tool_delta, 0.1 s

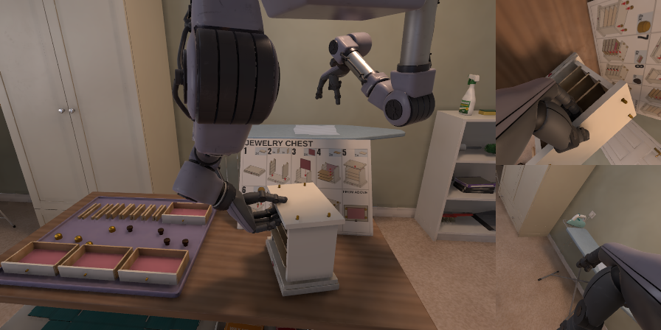R 310 140 1108, 2 99 12, -39 -10 92, 96, tips 15 -12 123, 26 103 125, 5 107 125, -11 40 66, -27 37 60. L 74 326 596, 98 -5 17, -2 -99 -17, 7, tips 15 -33 124, 21 -56 126, 5 -54 125, -11 -51 122, -29 -50 110. Base. Camera 1329, -1 35 94, 100 2 0

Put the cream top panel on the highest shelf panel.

R500500500t500499500i501503499m500501500r500500501l500500500 L500500500500500500501t500500500i500499500m500499500r500499500l500499500 B500500500
